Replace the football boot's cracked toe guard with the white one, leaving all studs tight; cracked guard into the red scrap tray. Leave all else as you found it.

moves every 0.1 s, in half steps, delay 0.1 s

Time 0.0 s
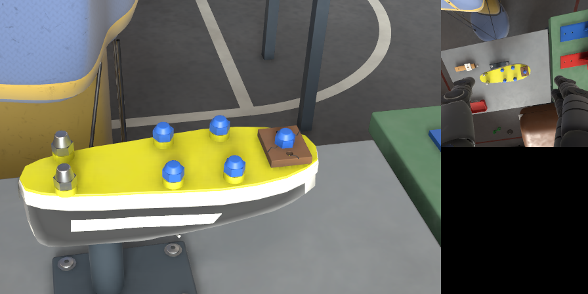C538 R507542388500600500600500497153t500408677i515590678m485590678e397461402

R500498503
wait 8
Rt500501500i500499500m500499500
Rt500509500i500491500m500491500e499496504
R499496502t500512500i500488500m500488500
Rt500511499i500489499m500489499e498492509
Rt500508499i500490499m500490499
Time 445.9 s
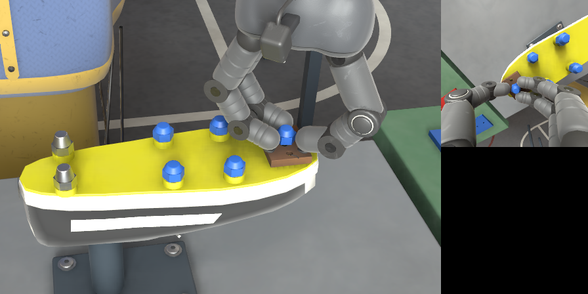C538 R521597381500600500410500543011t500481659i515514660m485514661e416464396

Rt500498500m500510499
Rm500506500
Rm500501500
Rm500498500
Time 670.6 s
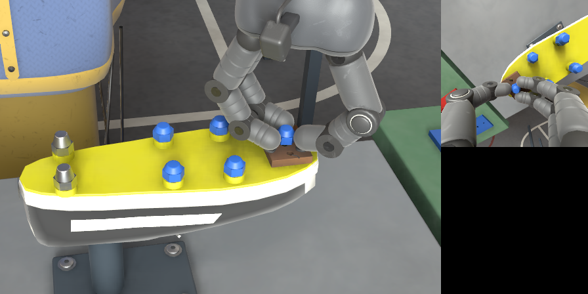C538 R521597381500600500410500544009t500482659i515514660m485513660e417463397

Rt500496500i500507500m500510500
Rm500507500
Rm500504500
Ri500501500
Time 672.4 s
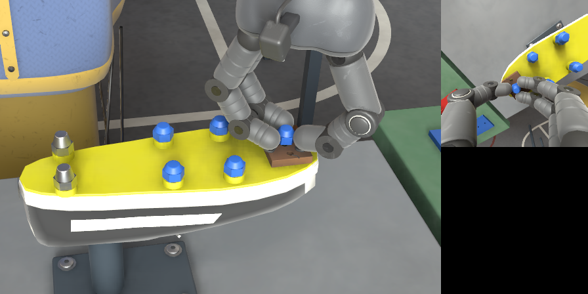C538 R521597381500600500411500545006t500484659i515513661m485512661e417463397

Rt500500499i500499499m500499499
Rt500502498i500498498m500498498
R500498500500498500500t500503497i500496497m500497497
Rt500502498i500497498m500498498
R499496502500498500500t500502499i500498499m500497499
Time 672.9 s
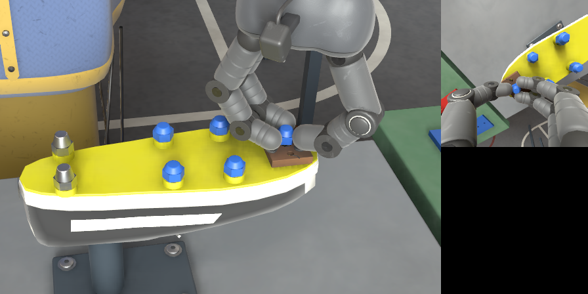C538 R521597381500600500410500544004t500485658i515512659m485511660e417463397

Rt500501500i500499500m500499500
Rt500499500i500501500m500501500
Rt500497500i500503500m500503500
Rt500496500i500504500m500504500
Rt500495500i500505500m500505500
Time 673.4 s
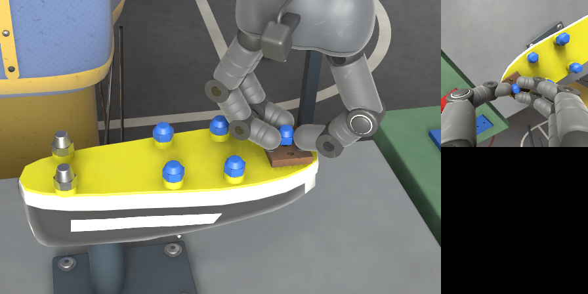C538 R521597381500600500410500544009t500482658i515514660m485513661e417463397

R500498503t500496500i500506500m500509499
hold
Rm500504500
hold
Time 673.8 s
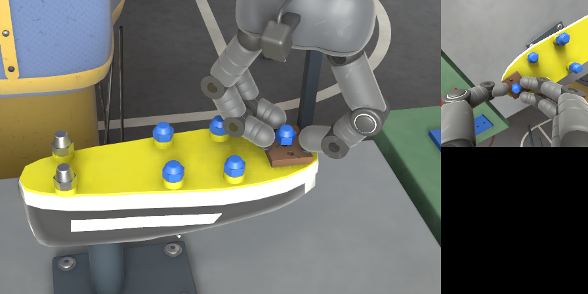C538 R521597381500600500410500544020t500478658i515520660m485521660e417463397

Rm500499500
Rm500499500
hold
R499498502500502500500t500504500i500496500m500496500
Rt500505500i500495500m500495500
Rm500495500
Rt500503500i500495500m500495500
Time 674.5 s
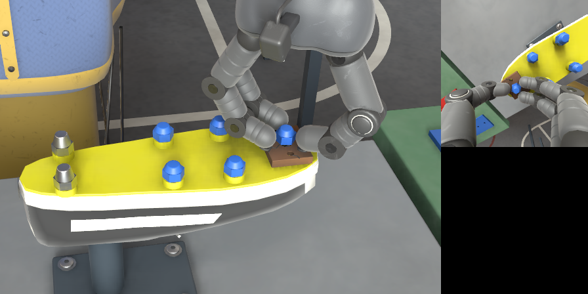C538 R521597381500600500410500544012t500482658i515516660m485516660e417463397

Rt500503500i500495500m500495500
Rt500503500i500495500m500495500
Rt500501500i500495500m500495500
Rt500498500i500501500m500495500
Rt500500499i500500499m500499499
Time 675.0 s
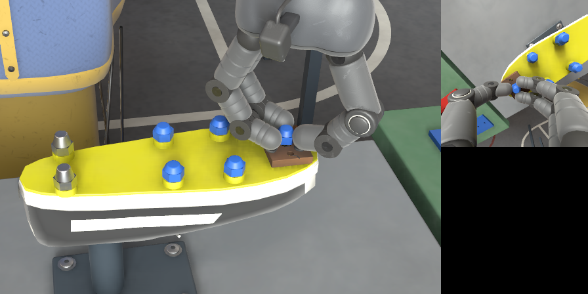C538 R521597381500600500410500544005t500484659i515511660m485511661e417463397

Rt500503498i500498498m500499498
Rt500505498i500496499m500498498
R500498503499498502500t500503499i500498499m500498499
Rt500499500i500499500m500499500
Rt500498500i500502500m500501500
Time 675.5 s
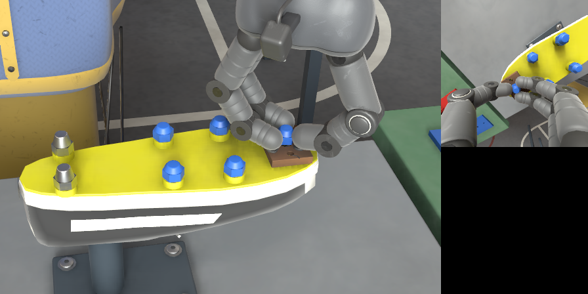C538 R521597381500600500410500544004t500485658i515511660m485511660e417463397

R499498502t500496500i500503500m500502500
Rt500496500i500505500m500504500
Rt500495500i500505500m500505500
Ri500506500m500509500
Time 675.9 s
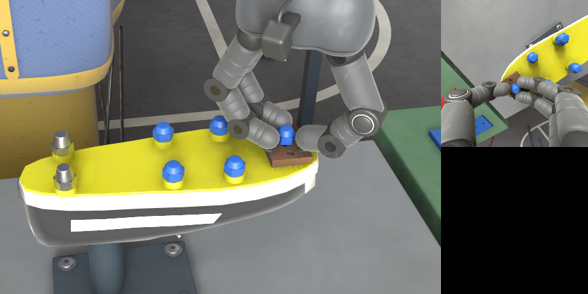C538 R521597381500600500410500543012t500481658i515515660m485514660e417463397

Ri500505500m500506500
hold
hold
hold
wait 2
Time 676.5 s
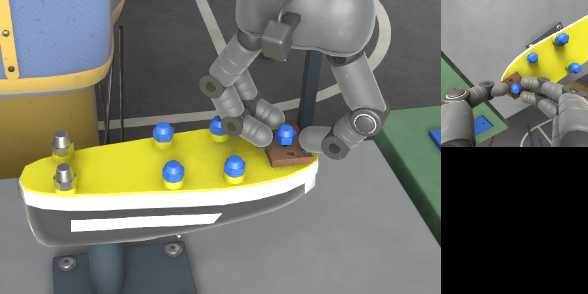C538 R521597381500600500410500544021t500478658i515521660m485521660e417463397

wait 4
R502498501500502500500t500505500i500496500m500495499
Rt500506500i500495500
R500498503500502500500i500495500m500495500
Rt500503500i500495500m500495500
Rt500503500i500495500m500495500
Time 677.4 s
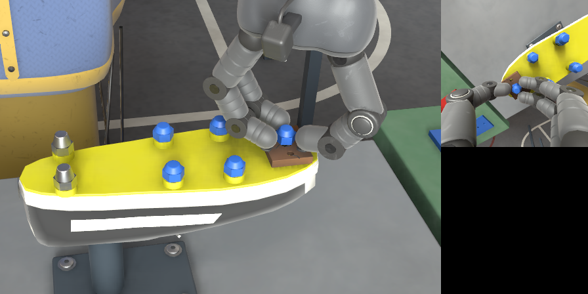C538 R521597381499600500410500545011t500483658i515516660m485516660e417463397

Ri500495500m500495500
Rt500499500i500499500m500495500
Rt500498500i500501500m500495500
Rt500499500i500499500m500499500
R500500500498498499500t500503499i500497499m500499498
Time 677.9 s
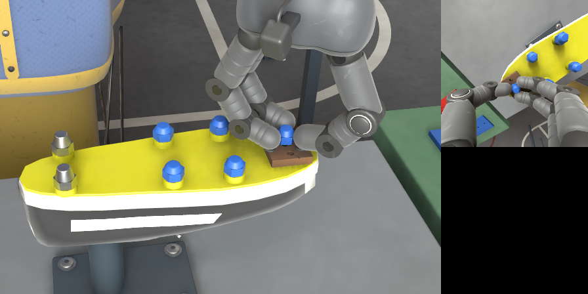C538 R521597381500600500411500545006t500483658i515513660m485511661e417463397

Rt500505498i500496498m500498498
R499498502500498500500m500497498
Rt500501499i500500499m500500499
Rt500496500i500505500m500505500
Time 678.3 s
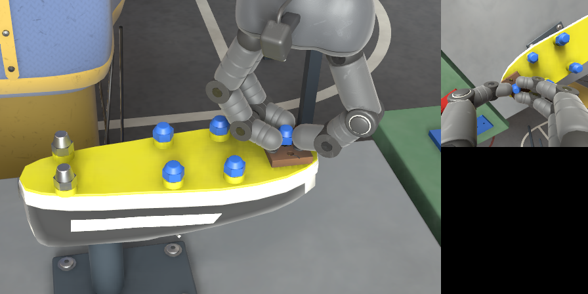C538 R521597381500600500410500543004t500485658i515512660m485511660e417463397

Rt500493500i500508500m500509500
Rt500493501i500508501m500509501
Ri500505500
R500498503t500499500
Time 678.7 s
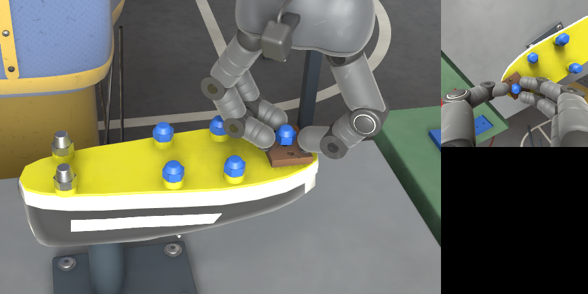C538 R521597381500600500410500544020t500478659i515520660m485520660e417463397

Ri500501500m500501500
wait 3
R500498503500502500500
Rt500504501i500496500m500495500
R499498502500502500500t500505501i500495500
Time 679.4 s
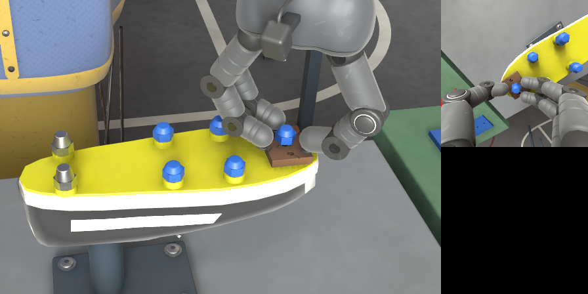C538 R521597381500600500410500544020t500478658i515520660m485521660e417463397

R499498502i500495500m500495500
Rt500504500i500495500m500495500
Rt500503500i500495500m500495500
Rt500504500i500495500m500495500
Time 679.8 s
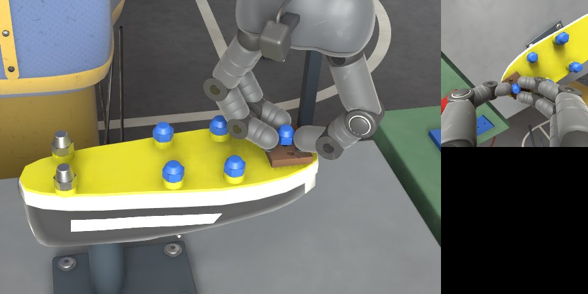C538 R521597381500600500411500545008t500484659i515514660m485514660e417463397

Rt500499500i500495500m500494500
Rt500498499i500500499m500494499
Rt500502499i500499499m500499499
Rt500505497i500498498m500499498
R502498501500498500500t500506498i500497499m500498498
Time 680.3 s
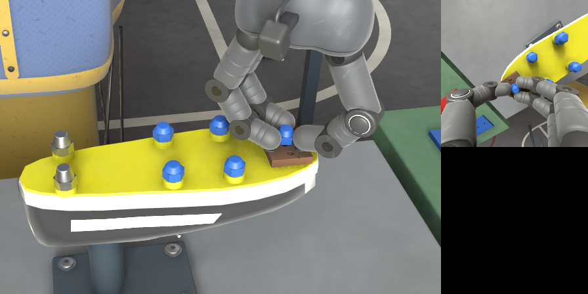C538 R521597381500600500411500545005t500485659i515512660m485511661e417463397

Rt500503498i500498499m500498498
R500498503500498500500t500501500i500499500m500499500
Rt500498500i500501500m500500501
Rt500497500i500502500m500502500
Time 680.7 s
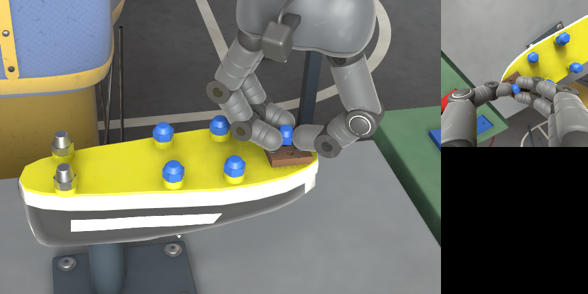C538 R521597381500600500410500544005t500485659i515512660m485512661e417463397

Rt500496500i500504500m500503500
Rt500495500i500505500m500505500
R499498502t500495500i500508500m500510500
Rt500497500i500506500m500509500
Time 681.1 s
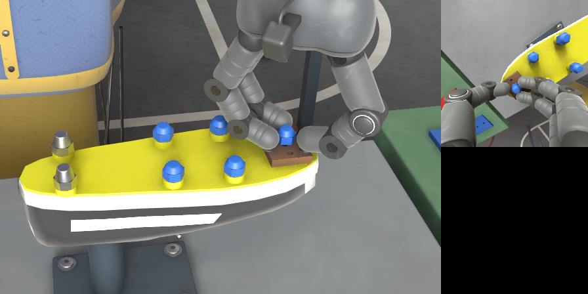C538 R521597381500600500410500543016t500479659i515517660m485517661e417463397

Ri500503500m500507499
Rm500501500
Rm500499500
Rm500498500
hold
R499498502500502500500t500504500i500496500m500497500
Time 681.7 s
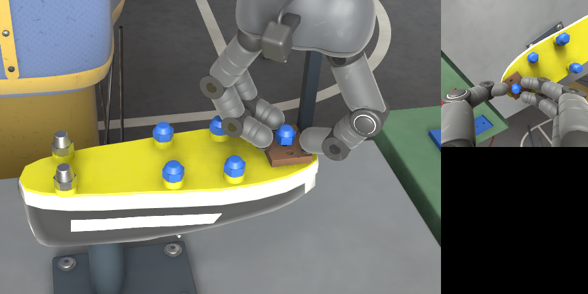C538 R521597381500600500410500543021t500478659i515521660m485521660e417463397

R499496502500504500500t500505500i500495500m500495500
Ri500495500m500495500
Rt500504500i500495500m500495500
Rt500503500i500495500m500495500
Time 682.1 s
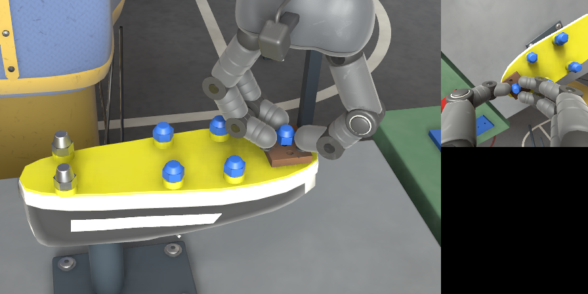C538 R521597381500600500411500545012t500482659i515516660m485517660e417463397

Rt500503500i500495500m500495500
Rt500499500i500495500m500495500
Ri500499500m500495500
Rm500494499
R500500503498498499500t500502499i500498499m500499499
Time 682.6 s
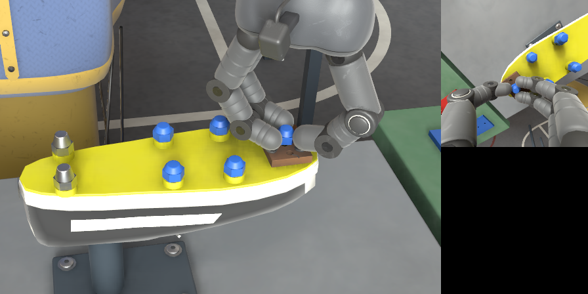C538 R520597381500600500411500545006t500483659i515511661m485512661e417463397

Rt500505498i500497498m500499498
R502498501500498500500m500498498
Rt500501500i500499500m500499500
Rt500498501i500501501m500500501
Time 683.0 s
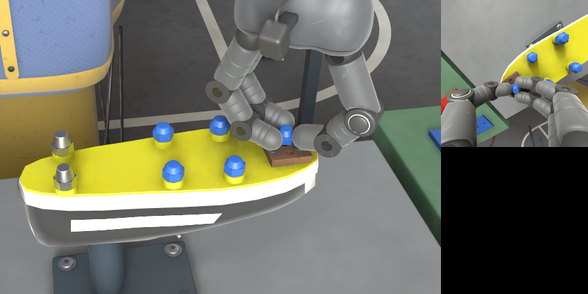C538 R521597381500600500410500544004t500485658i515511660m485511660e417463397

R499498502t500496500i500503500m500502500
Rt500495500i500504500m500503500
Rt500494500i500505500m500504500
Rt500495500i500508500m500510500
Rt500498500m500510500
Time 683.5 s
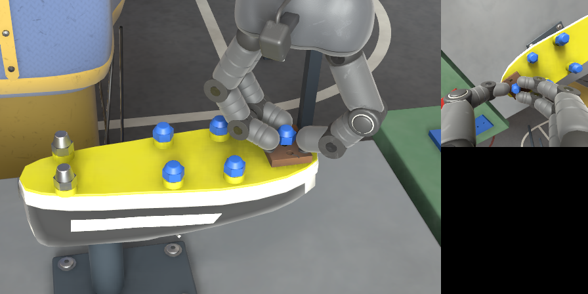C538 R521597381500600500410500544013t500479659i515515661m485514661e417463397

Rm500506500
Rt500501500m500501500
hold
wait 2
R500498503500502500500t500504500i500496500m500496500
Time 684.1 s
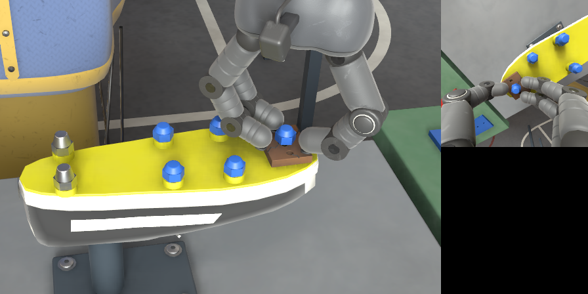C538 R521597381500600500410500544021t500478659i515521660m485521661e417463397

Rt500505500i500495500m500494500
Rt500505500i500495500
Rt500504500i500494500m500494500
Rt500503500i500494500m500494500
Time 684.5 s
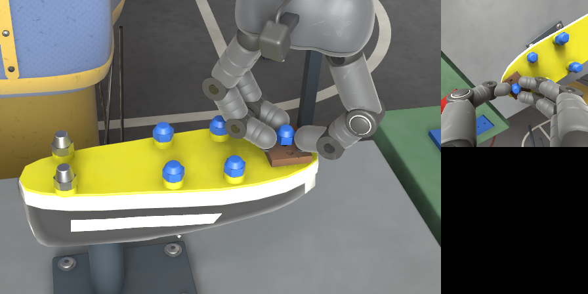C538 R521597381500600500410500545010t500483659i515515660m485515661e417463397

Rt500503500i500494500m500494500
Rt500498499i500494499m500494499
Rt500500499i500499499m500499499
Rt500502498i500499498m500498498
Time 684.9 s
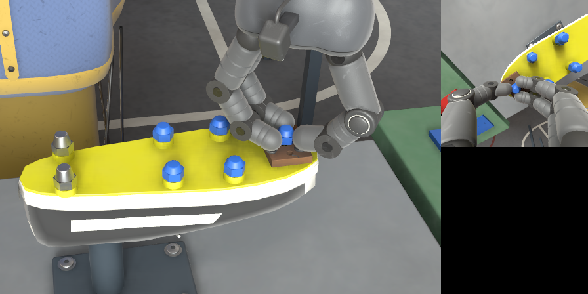C538 R520597381500600500410500545006t500483659i515511661m485511661e417463397

Rt500505498i500498498m500498498
R500498503500498500500t500505498i500497498m500496498
Rt500503498m500497498
Rt500501500i500499500m500499500
Rt500499500i500501500m500501500
Rt500497500i500502500m500503500
Rt500496500i500504500m500504500
